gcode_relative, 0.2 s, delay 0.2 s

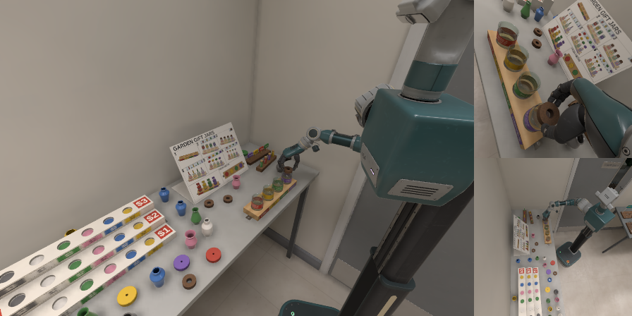R 255 -468 116, 0 1 -100, 99 17 0, 40, tips 15 19 124, 24 74 126, 6 73 125, -10 42 56, -22 41 51. Base. Camera 349 553 780, 15 -84 -53, -98 -19 3

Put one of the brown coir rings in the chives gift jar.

G91 G1 X0.0 Y1.0 Z-2.3 A0.6 B-0.1 C0.0 S25.2
